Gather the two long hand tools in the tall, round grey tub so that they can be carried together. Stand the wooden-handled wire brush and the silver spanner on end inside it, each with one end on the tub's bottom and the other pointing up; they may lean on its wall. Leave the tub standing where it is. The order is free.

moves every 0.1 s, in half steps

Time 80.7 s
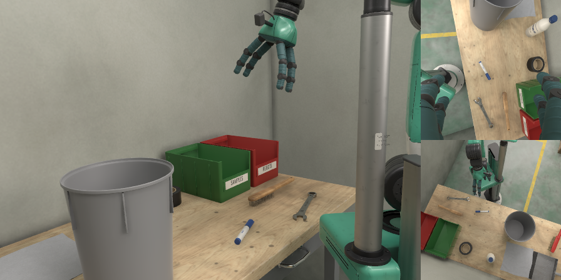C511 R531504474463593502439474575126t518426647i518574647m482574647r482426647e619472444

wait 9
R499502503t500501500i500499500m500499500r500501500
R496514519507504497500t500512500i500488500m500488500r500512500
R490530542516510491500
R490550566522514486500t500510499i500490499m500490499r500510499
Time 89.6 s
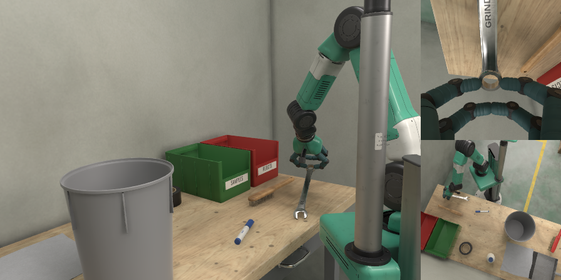C511 R584585550528580554411500546022t518481630i518519630m482506629r482494629e594477473

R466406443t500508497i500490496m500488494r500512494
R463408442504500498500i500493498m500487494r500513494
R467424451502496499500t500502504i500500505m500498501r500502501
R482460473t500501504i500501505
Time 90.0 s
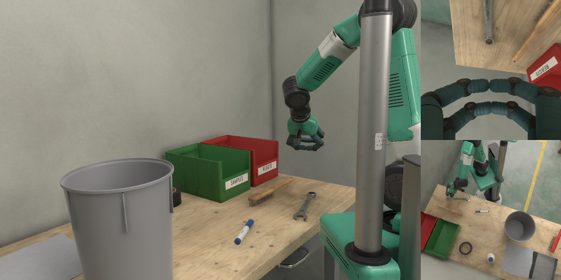C511 R576565538528578556411500545000t518491628i518506626m482506631r482494631e602472458

Rt500502503i500500504
Rt500504500i500497501
R502504504t500492500i500508501m500510499r500490499
R505518511503500497500t500480501i500521500m500522499r500478499
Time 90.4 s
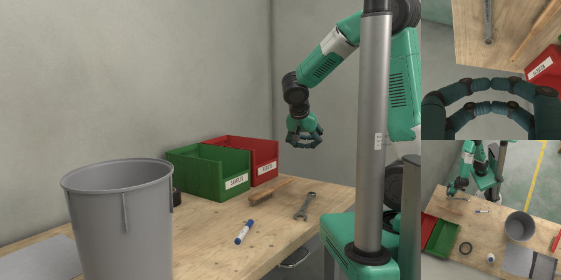C511 R575563537527578556410500544000t518493631i518507631m482507631r482493631e602472457

R511540526505500496500t500478500i500522500m500522499r500478499
R515566539506500493500
R522580545506500493500m500507500r500493500
R525588546505500496500
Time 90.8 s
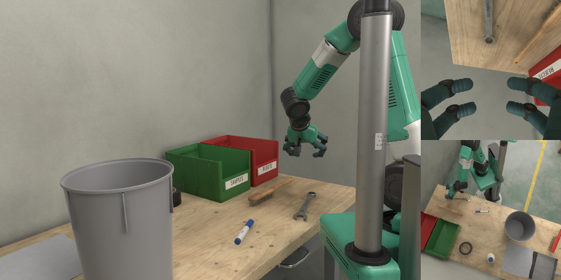C511 R578574544531575558410502544043t518470631i518529631m482529630r482471630e595475466

R526592548503500501500
R526594543498500505500
R526594539496502506500
R523586531495502509500
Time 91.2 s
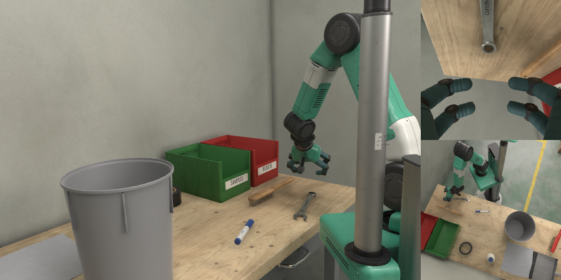C511 R584593552530576558411501545044t518470630i518530631m482530631r482470630e588481483

R518576525493502510500
R511560515494502505500
R506542508494500501500
R500520504
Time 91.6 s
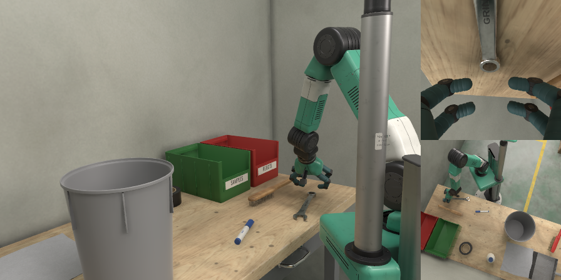C511 R586605556527579554411499546044t518470630i518530631m482530631r482470631e585488494

R501506502
hold
hold
hold
R499504498
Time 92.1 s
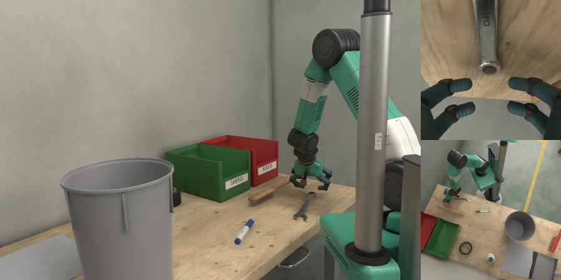C511 R586607556527580554411500545044t518470630i518530631m482530631r482470631e585488495

R499508498
R499512498
R499512498
R499512498
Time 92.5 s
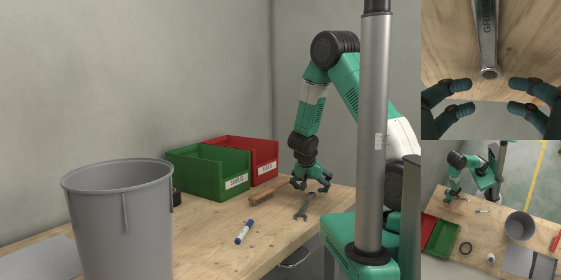C511 R586609556527580554411500545044t518470630i518530631m482530631r482470631e584489496

R499510498
R499510498
R499510498
R500512500
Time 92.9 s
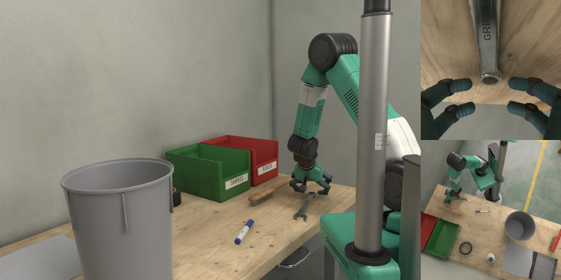C511 R586611555527580554411500545044t518470630i518530631m482530631r482470631e583490498

R501512502t500503500i500499500m500499500r500501500
R502512504i500498500m500498500r500502500
R503508507t500502500
R503506507r500501500
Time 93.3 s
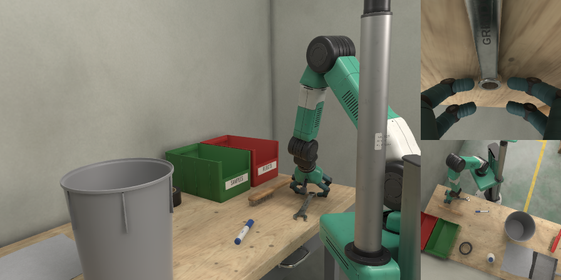C511 R586613556527580554411500546040t518472630i518528631m482528630r482472630e582492500

R506506508
R505508506
R503508507
R499500498
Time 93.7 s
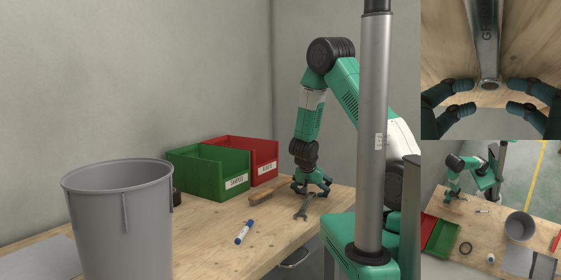C511 R587614558527580554411500546039t518472630i518527630m482528630r482472630e582493501

hold
Ri500501501
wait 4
R500502500t500505500i500495500m500495500r500505500
hold
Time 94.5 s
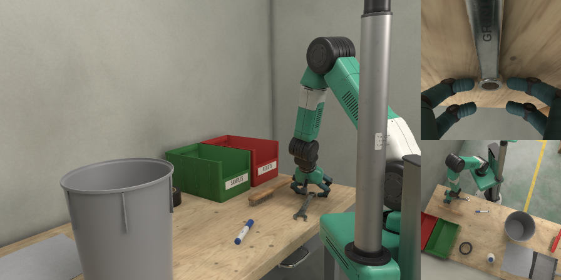C511 R587614557527580554411500545038t518473631i518527630m482527630r482473630e582493501

Rm500495500r500505500
Rt500502500i500495500m500495500r500505500
Ri500495500m500495500r500505500
Rt500502500m500495500r500505500
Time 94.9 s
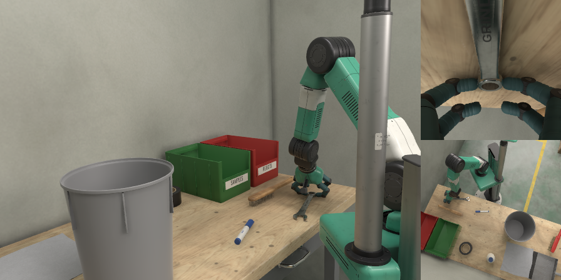C511 R587614557527580554411500545028t518478630i518521630m482521630r482479630e582493501

Rt500503500i500496500m500495500r500505500
Rt500504500i500496500m500495500r500505500
Rt500499500i500501500m500495500r500505500
Rt500498500i500501500m500495500r500505500
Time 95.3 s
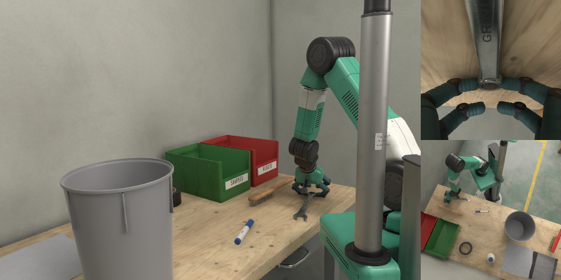C511 R587614557527580554411500545024t518479631i518520631m482515630r482485630e582493501

Rm500495500r500505500
Rm500495500r500505500
Rm500495500r500505500
Rm500495500r500505500
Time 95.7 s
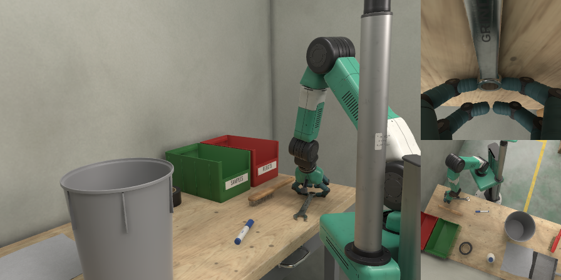C511 R587614557527580554411500545026t518478630i518520630m482509631r482491631e582493501

Rm500495500r500505500
Rt500505499i500497499m500498498r500502498
Rt500508498i500492497m500494495r500506495
Rt500510496i500488494m500490492r500510492
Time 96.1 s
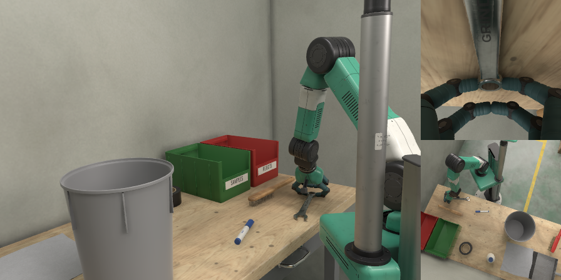C511 R587614557527580554411500545023t518480630i518520630m482506630r482494630e582493501

Rt500506498i500491496m500494496r500506496
Rt500503499i500495498m500497498r500503498
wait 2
R500474500i500494498
R498444496
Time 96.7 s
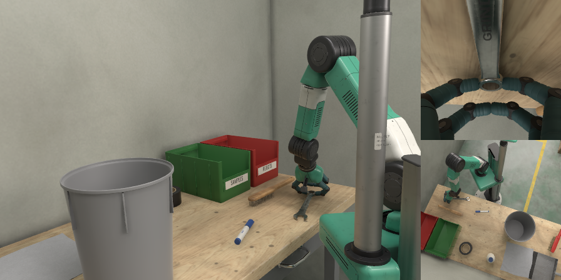C511 R587611557527580554411500545023t518481630i518520630m482506629r482494629e583492500

R493412490m500496498r500504498
R490398483
R486390473t500505498i500492497m500495498r500505498
R482390464t500506497i500491496m500494497r500506497
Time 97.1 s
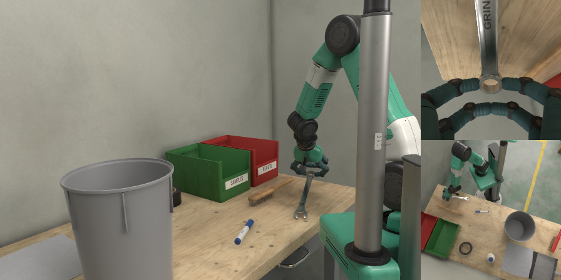C511 R585591553527580554411500545023t518481630i518520630m482506629r482494629e590481484

R477394453501500497500i500490496m500493496r500507496
R472400447t500507496i500489495m500492495r500508495
R468404442502500499500t500508496i500488494m500490494r500509494
R462406440504498498500
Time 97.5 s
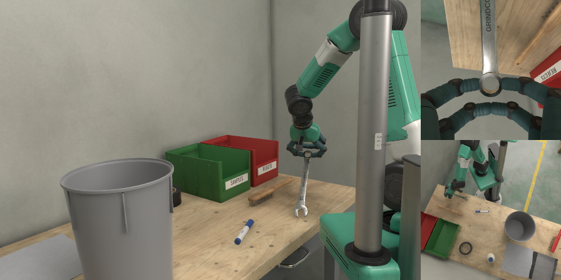C511 R580573544528579555411500545022t518481630i518519630m482506629r482494629e598474465

R459408442504490498500t500510496i500486494m500488494r500512494
R455408443503480497500
R452406447504476498500
R448406451505474498500
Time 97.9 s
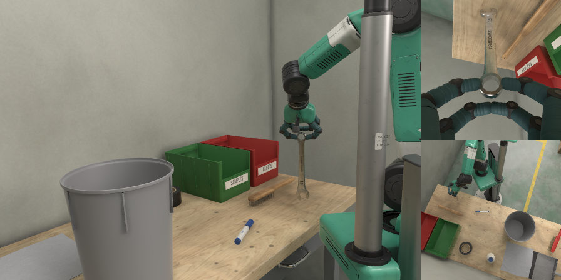C511 R569552532521577561406500533022t518482631i518519630m482506630r482494630e607472451

R439408457505474498500
R435412463505476498500
R430416466504476500500
R426418467504476500500
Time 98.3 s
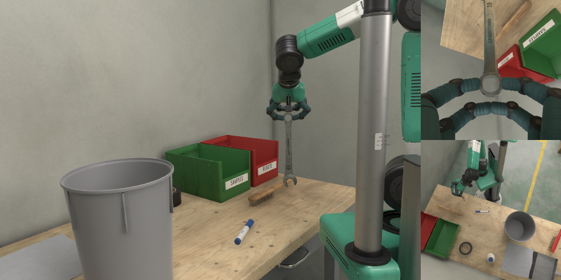C511 R556535524511574566401500516022t518482631i518519630m482506630r482494630e613471447

R423420469506474499500
R419424470506474499500
R416428468506474499500
R415430466507476501500
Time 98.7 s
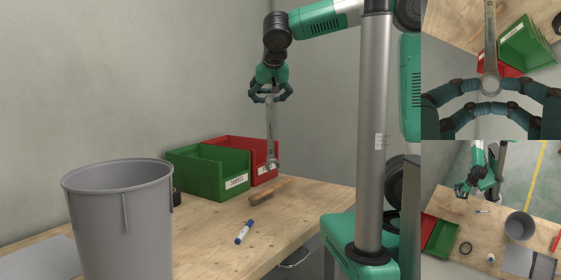C511 R542522519501571570400500501022t518482631i518519630m482506630r482494630e611471448

R413434462507476501500
R412436460507474501500
R411442458507474501500
R411444457505474502500
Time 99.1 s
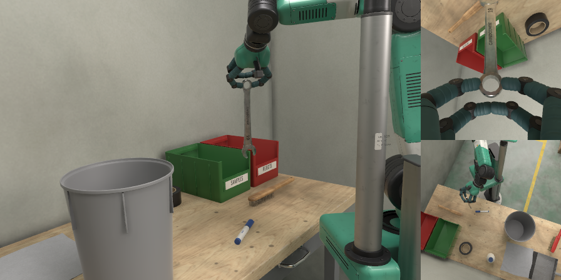C511 R522507510487567573402500482022t518482631i518519630m482506630r482494630e605472449

R410448450505476502500
R408450447505476502500
R411456443505474502500
R411458439505474502500
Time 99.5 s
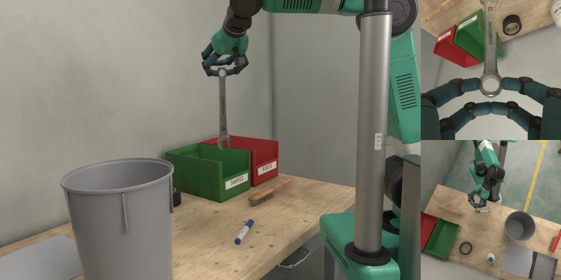C511 R503498499474565571406500465022t518482631i518519630m482506630r482494630e595473449

R413462433505474502500
R414466431503474503500
R415472428503474503500
R418474425503474503500
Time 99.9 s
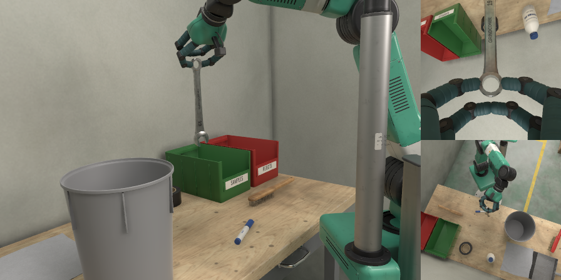C511 R486491485461563568414500450022t518482631i518519630m482506630r482494630e583476447

R420478419503474501500
R423482416501476502500
R426486413501476502500
R428490412501474502500
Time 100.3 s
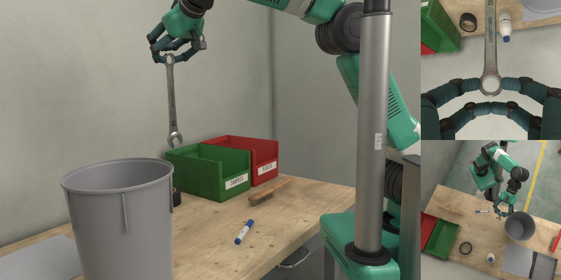C511 R472488470451562562422500438022t518482631i518519630m482506630r482494630e571481441

R431494408501474502500
R435498408501474502500
R442504410500476500500
R449506415500478500500
